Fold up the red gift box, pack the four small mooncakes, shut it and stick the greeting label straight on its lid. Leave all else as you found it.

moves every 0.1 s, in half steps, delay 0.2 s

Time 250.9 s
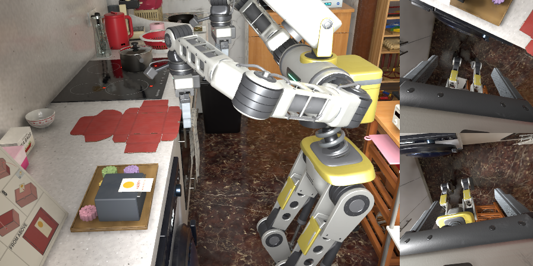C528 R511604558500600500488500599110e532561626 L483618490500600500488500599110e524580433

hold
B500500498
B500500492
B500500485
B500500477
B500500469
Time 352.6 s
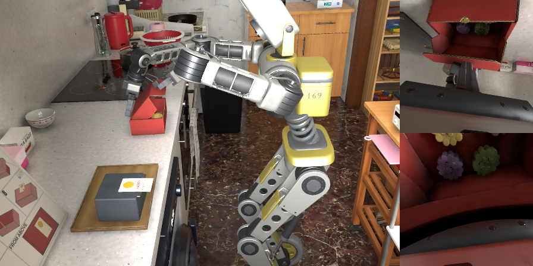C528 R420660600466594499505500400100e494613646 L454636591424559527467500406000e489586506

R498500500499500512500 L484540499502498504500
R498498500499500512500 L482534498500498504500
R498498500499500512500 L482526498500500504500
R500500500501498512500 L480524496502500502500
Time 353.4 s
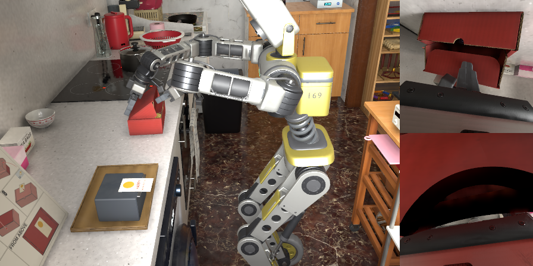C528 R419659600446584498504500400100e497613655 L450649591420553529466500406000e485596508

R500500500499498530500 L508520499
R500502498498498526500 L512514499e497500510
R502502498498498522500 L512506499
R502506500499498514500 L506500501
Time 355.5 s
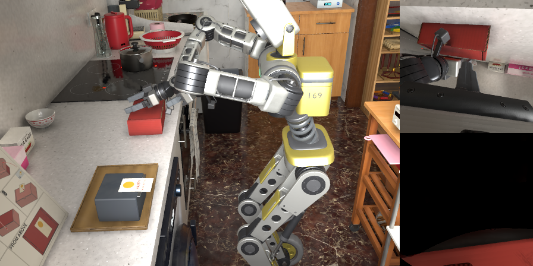C528 R419655599406533494506499400100e500594653 L461646578420553528467500406000e488592498

R504470520505492484467e527476540 L488496453515498493510
R513436535511484469460e553446563 L479490412527496488508
R520438528511478465460e554438547 L485488414527496490500
R522472520509478463474e540452524 L489492437521496492500
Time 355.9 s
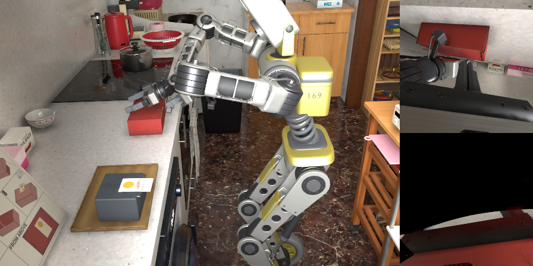C528 R419653602408539495506501400084e502592655 L460646575421554530468504406010e490593491

R518490524509482463500e529470517 L486496449517496491500
R518492524509482463467e519488518 L488496451515498493503
R520490522511480461500e508512525 L491494447515498493500
R524490524512478457500e496536528 L489494443517496491500
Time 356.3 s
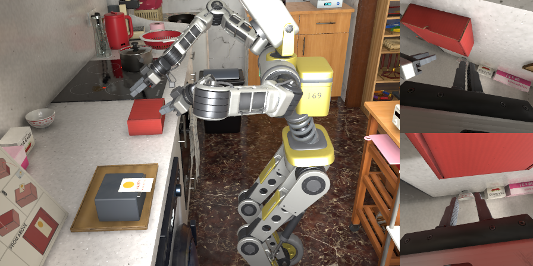C528 R424644608427566485524505403019e512581664 L457644558424553537472524407006e505600465

R530494529512476451500e488542519 L485494440519496492500
R530494527512476455500e484528501 L485494437521496492500
R519496514506484472500 L483492416525496488500
R508498503 L479488398531494487505
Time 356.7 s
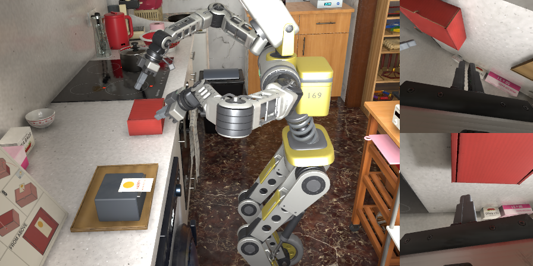C528 R429642613451586482538502408000e511587668 L454643547426553542475536410008e516605455

L479488390535494485500
L481490390535494485500
L490494389535494485500
L502500388535494485505
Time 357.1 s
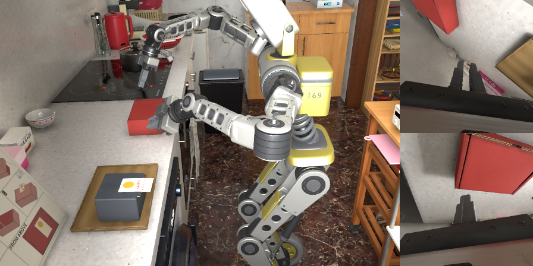C528 R431642615463591481545500411000e510588667 L450641525430550551484558420013e538615445

L515506391537494485500e570548500
L525510394538494483500e560550505
L531514396538496483500e551546508
L535518397538496483505
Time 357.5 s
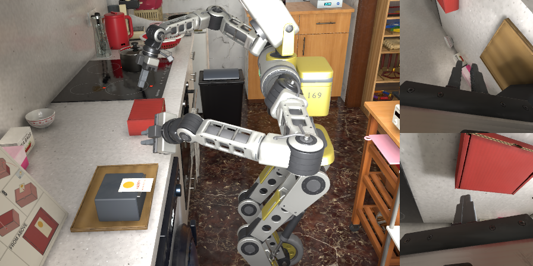C528 R431642615463591481545500411000e510588667 L450641500432542560496579439018e555624443

L535518395538494483500
L535516395538494483500
L535516395538494483500e513522507
L533520400538494483505e500518504
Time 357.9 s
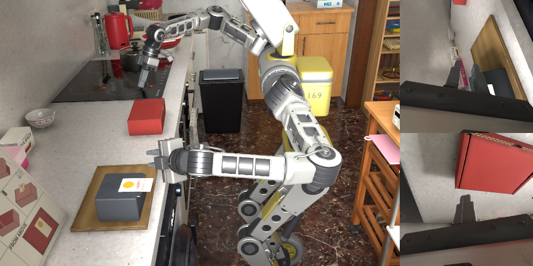C528 R431642615463591482545500411000e510588667 L457644477434532568509593465023e566633445

L516532425533494485500
L498540454525496488500
L492528479513498493500
hold
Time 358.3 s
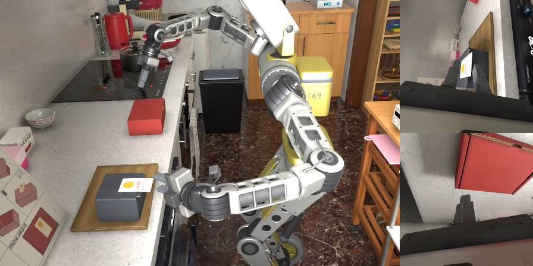C528 R431642615463591482545500411000e510588667 L464649456434520572521598493028e566636446

L500502500
hold
hold
hold
hold
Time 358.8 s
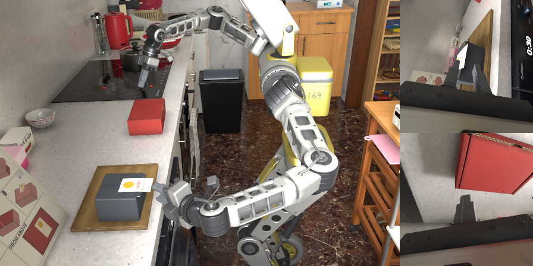C528 R431642615463591482545500411000e510588667 L463652453433518573524597498028e564636445

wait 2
L486500521502500500500
L473500538
R500500500 L471498536
L480500526
L489500513
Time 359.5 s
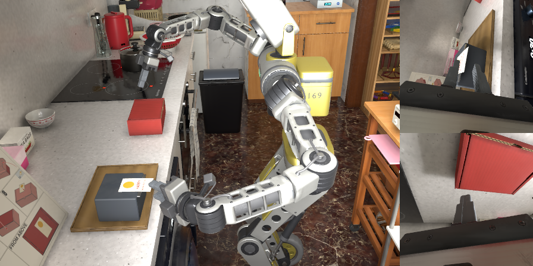C528 R431642615463591482545500411000e510588667 L460652457433517573524597499028e563635445

hold
L500500500
L500500500500500500472
hold
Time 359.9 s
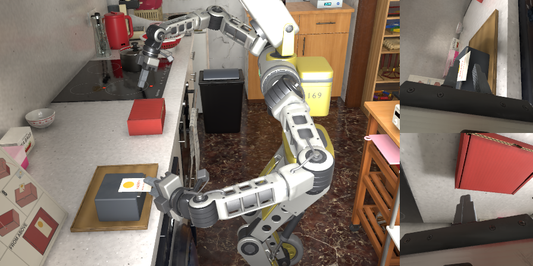C528 R431642615463591482545500411000e510588667 L457653461433517573524597499028e561634445

hold
hold
hold
hold
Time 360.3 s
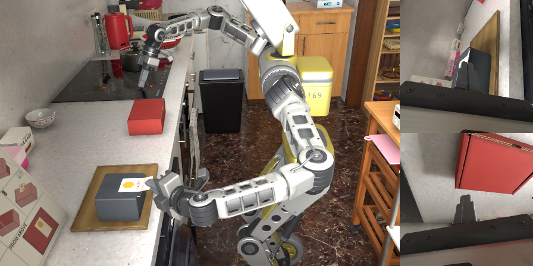C528 R431641615463591482545500411000e510588667 L457651461433516573523597500000e561634445

L510496501
L518482500
L526470498
L524468500e524510506
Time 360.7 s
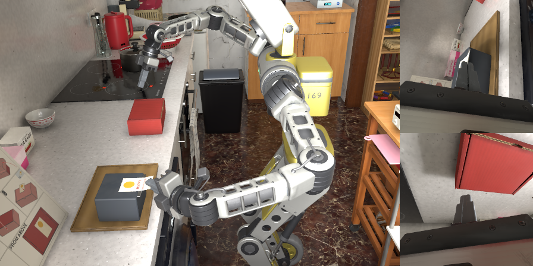C528 R431642615463591482545500411000e510588667 L458650461434517573523597499000e562634445

L522470500
L519470508
L500480550
L476490594
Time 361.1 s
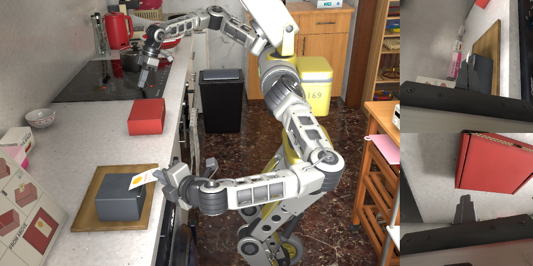C528 R431642615463591482545500411000e510588667 L464643461433517573524597499000e568636446

L466494616e490496497
L466494617500498500500e480492494
L466494616e469482491
L466494616e455466488
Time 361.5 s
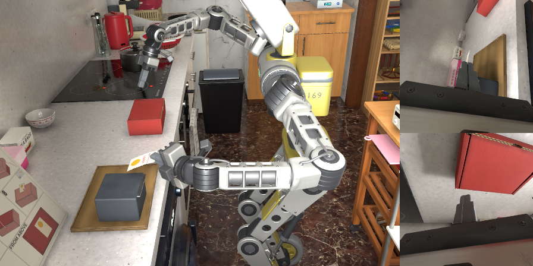C528 R431642615463591482545500411000e510588667 L458641481433517573524597499000e568635446

L464492615e437444487
L466496617500498500500e427438490
L470500618
L474498616
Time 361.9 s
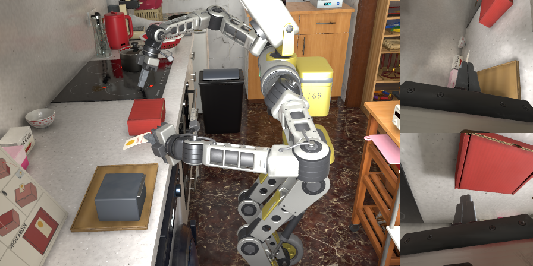C528 R431642615463591482545500411000e510588667 L451639507433517572524597499000e558627443

L481502603
L488508589500498500500
Re500502500 L492510588e430518520
L495510604e415520531
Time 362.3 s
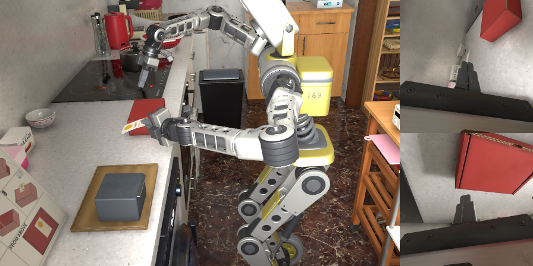C528 R431642615463591482545500411000e510588667 L446639531432517572524597499000e539617444

L498512618e402524546
L500510620e399522556
L502514619500498500500e397520571
L502514619
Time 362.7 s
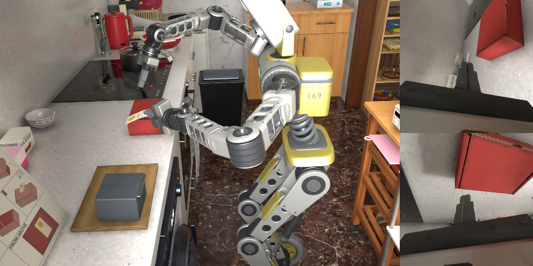C528 R431642615463591482545500411000e510588667 L446642558432517571524597500000e515622454

L502514621
L500514618500498500500
L501512610e431516600
L502510589
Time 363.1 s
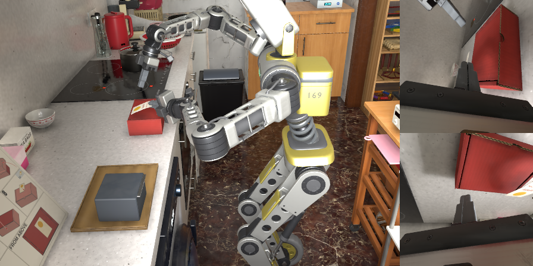C528 R431642615463591482545500411000e510588667 L446645581431517571524597500000e499626469

L503506562
L501504532
hold
hold
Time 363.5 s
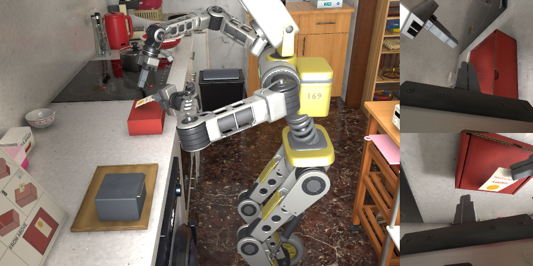C528 R431642615463591482545500411000e510588667 L446647599431517570524597501000e488630488

hold
R499518470 L498512502500498500500
R497536440500502498500 L497526506498496500500
R496542429 L500534504
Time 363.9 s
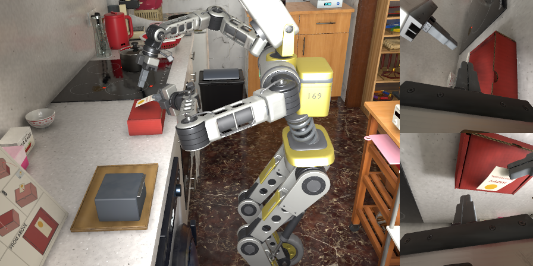C528 R431643613463591481545500411000e509589666 L446648599430517570524597501000e487631489

R496540435 L506530503
R497536460 L506518501
R499534488e491504489
R500532500500500500500e496504498
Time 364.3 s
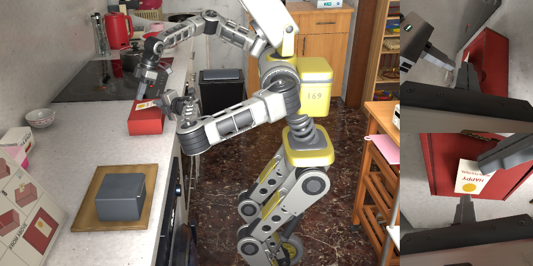C528 R430652599464592482544500410000e503591657 L447654600430517569524597500000e488635490

R502528500
R502518500
hold
hold
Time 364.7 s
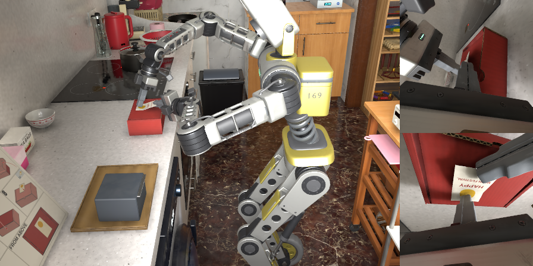C528 R430656599463591482544500410000e502591657 L447654600430517569524597500000e488635490

L500502500500500500510
L500500500500500500508
hold
hold
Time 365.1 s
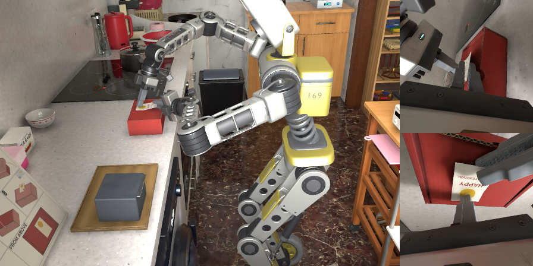C528 R430656599463591482544500410000e502591657 L447654600430517569524597500010e488635490

L508500501
L528500500
L539500493
L534500481
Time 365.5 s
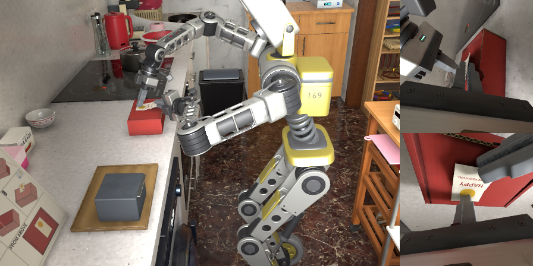C528 R430656599463591482544500410000e502592657 L449654600430517569524597500006e488635490

L525500470e512498473
L519502462e517496463
L511504469500500500532e515496469
L499508486
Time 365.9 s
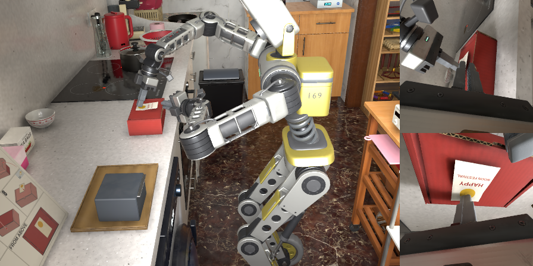C528 R430656599463591482544500410000e502592657 L456653595429517569524597500006e490636486

L490508497
L486508499
R510514501 L488504499
R526514502
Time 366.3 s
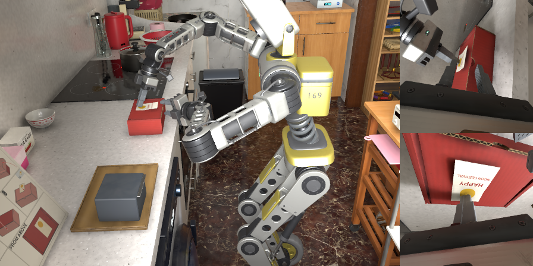C528 R430656599463591482544500410000e502591657 L456655592429517569524597500038e492636482

R540514501
R546514502
R548514500
R548514500
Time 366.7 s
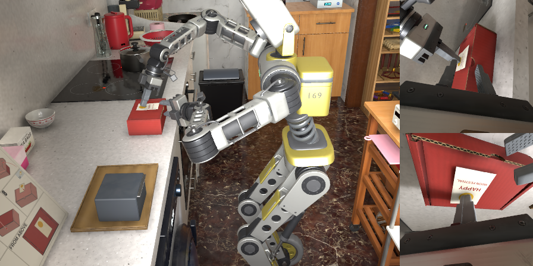C528 R435656600462591482544501410000e504590659 L455655591430518569525597500038e492636482

R546512502
R548512502
R536510503
hold
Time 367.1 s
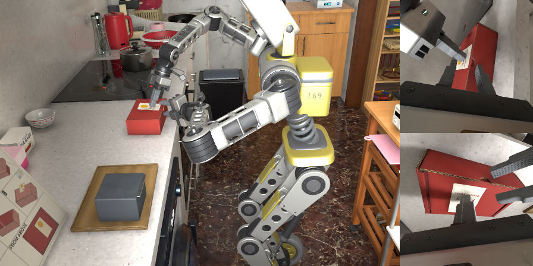C528 R445657599463591482544500410000e508587664 L455655591430517569524597500038e492636482

R508510503
hold
hold
R498492502
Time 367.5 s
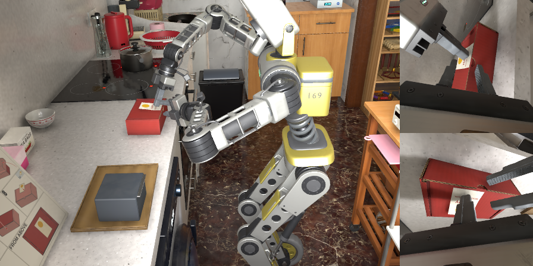C528 R447657600463591482544500410000e509586665 L455655591430517569524597500038e492636482

R488476501500502496500
R468472499500506500500
R454484502502508500500
R448490502500508500500
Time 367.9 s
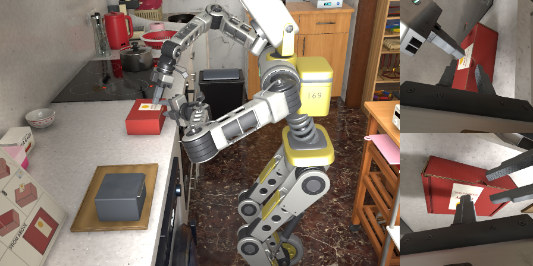C528 R444653600463592483542500409000e509586663 L454655591429517569524597500038e492636482

R452492500500506500500
R472496502500504500500
hold
R500500500
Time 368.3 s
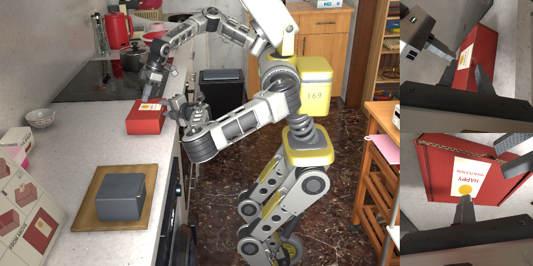C528 R435651600463592485538500408000e505588659 L454655591429517569524597500038e492636482

hold
R498502500
R492516499
R486532501e491510491
R490532501
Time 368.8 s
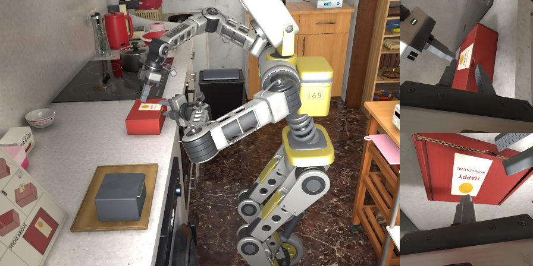C528 R434652600463592485538500407000e505588659 L454655591429517569524597500038e492636482

R496524500
R500514500
hold
R502506500
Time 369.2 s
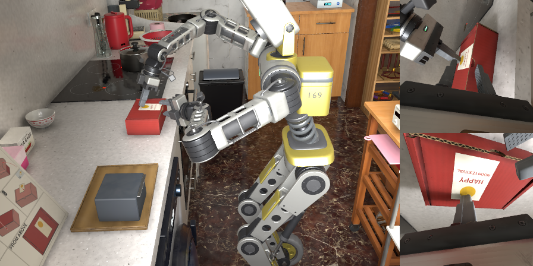C528 R432656600462591485538500407000e503590657 L455655592429517569524597500038e492636482

R506498501
R520496500
R530498499
R522508500
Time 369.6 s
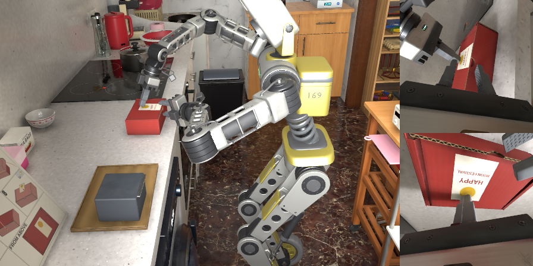C528 R434656600463592485538500407000e504589658 L454655591429517569524597500038e492636482

R510516499
R502514500
R504514500
R504506500
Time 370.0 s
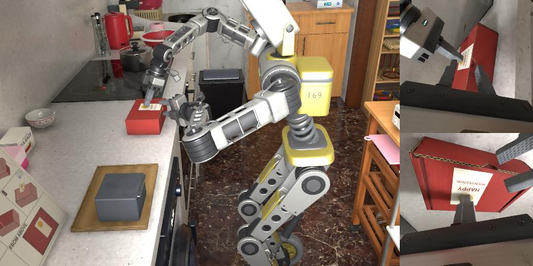C528 R437656600462591485538500407000e505588660 L455655591429517569524597500038e492636482

R510498499
R522496498
R530498499
R522508500
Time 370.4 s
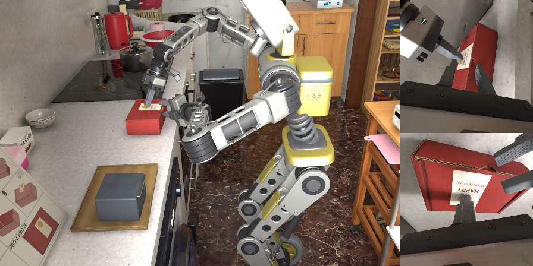C528 R439656600463592485538500407000e505588660 L454655591429517569524597500038e492636482

R510516499
R504514500
hold
hold
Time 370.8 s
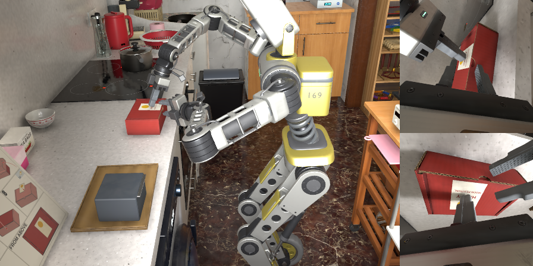C528 R442656600462591485538500407000e507587662 L455655591429517569524597500038e492636482

hold
R504504498
R508496499
R520496500
R528498498
